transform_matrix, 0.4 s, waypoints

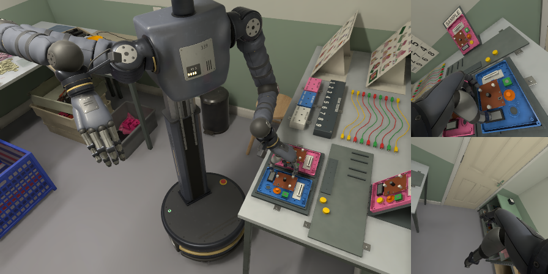R 330 -371 1266, 0 0 -100, 100 0 0, 96, tips 15 -12 123, 21 106 124, 4 106 125, -13 107 122, -28 104 102. L 408 174 867, 0 -1 -100, -72 -70 1, 46, tips 15 -4 125, 15 -87 125, 6 -44 74, -10 -40 66, -21 -39 60. Base. Camera 900 -399 1740, -65 33 -68, 51 86 -7
right matrix: 0.000 1.000 0.000 0.330 1.000 0.000 0.000 -0.371 0.000 0.000 -1.000 1.266; gripper: 0.096; thumb: 0.015 -0.012 0.123; index: 0.021 0.106 0.124; middle: 0.004 0.106 0.125; ring: -0.013 0.107 0.122; little: -0.028 0.104 0.102
left matrix: 0.699 -0.715 -0.001 0.408 -0.715 -0.699 -0.009 0.174 0.006 0.007 -1.000 0.867; gripper: 0.046; thumb: 0.015 -0.004 0.125; index: 0.015 -0.087 0.125; middle: 0.006 -0.044 0.074; ring: -0.010 -0.040 0.066; little: -0.021 -0.039 0.060
base: 0.000 0.000 0.000

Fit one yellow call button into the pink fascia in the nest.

right matrix: 0.000 1.000 -0.001 0.330 1.000 0.000 0.000 -0.370 0.000 -0.001 -1.000 1.266
left matrix: 0.584 -0.811 -0.003 0.518 -0.811 -0.584 -0.004 0.217 0.001 0.005 -1.000 0.868; gripper: 0.021; thumb: 0.015 -0.023 0.125; index: 0.015 -0.071 0.125; ring: -0.010 -0.041 0.065
